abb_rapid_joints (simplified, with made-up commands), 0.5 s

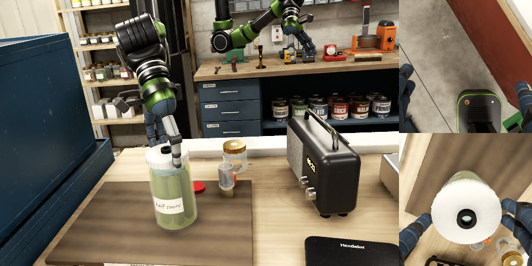R joints 46 22 89 14 -74 160, 502 -615 1087, -1 0 -100, -91 42 1, 89, tips 0 -52 145, 12 53 146, -12 54 146. L joints 7 -7 130 46 -105 89, 461 180 1133, 39 -3 -92, -9 -100 0, 126, tips 0 75 145, 12 -74 147, -12 -74 147. Torso joints 816. Base. Camera 947 -1011 1367, -61 69 -39, 77 63 -10
T_ROB_R: MoveAbsJ [45.7,22.1,88.9,14.0,-73.7,159.5], v10, fine, tool0;
T_ROB_R: g_MoveTo 88.5;
T_ROB_R: Set_thumb [0.0,-52.1,144.8];
T_ROB_R: Set_index [11.5,53.4,146.2];
T_ROB_R: Set_middle [-11.5,53.6,146.2];
T_ROB_L: MoveAbsJ [7.4,-6.7,130.2,45.8,-105.0,89.0], v10, fine, tool0;
T_ROB_L: g_MoveTo 126.1;
T_ROB_L: Set_thumb [0.0,75.2,145.4];
T_ROB_L: Set_index [11.5,-74.1,146.5];
T_ROB_L: Set_middle [-11.5,-74.1,146.5];
Set_torso [816.0];
Set_base [0.0,0.0,0.0];

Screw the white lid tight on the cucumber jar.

T_ROB_R: MoveAbsJ [50.1,30.4,75.8,40.3,-97.9,105.8], v300, fine, tool0;
T_ROB_R: g_MoveTo 96.6;
T_ROB_R: Set_thumb [0.0,-57.9,144.8];
T_ROB_R: Set_index [11.5,56.4,146.2];
T_ROB_R: Set_middle [-11.5,56.7,146.2];
T_ROB_L: MoveAbsJ [7.4,-6.8,130.2,45.8,-104.9,88.9], v10, fine, tool0;
Set_base [-0.1,0.0,0.0];
